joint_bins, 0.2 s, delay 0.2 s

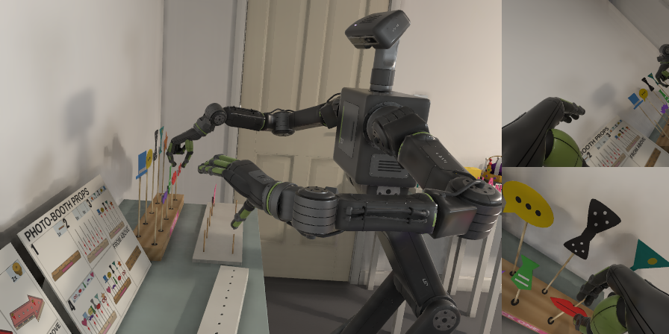R joints 59 51 -56 89 48 -63 39, 612 -308 979, 9 5 -100, 99 -7 8, 17, tips 15 31 124, 24 63 126, 7 63 126, -10 40 66, -22 39 59. L joints -28 73 30 90 163 -54 -88, 446 423 1107, 55 -56 -62, -43 44 -79, 96, tips 15 12 123, 21 -106 124, 4 -106 125, -13 -107 122, -28 -104 102. Torso joints 470. Base. Camera 452 1234 1371, -6 -97 -24, -100 5 8

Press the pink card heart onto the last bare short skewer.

111 151 130 157 125 131 140 46 128 128 128 128 128 128 128 128 128 128 128 128 128 128 128 128 128 127 128 128 128 128 255 128 128 128 128 128 128 128 128 128 128 128 128 128 128 128 128 128 128 128
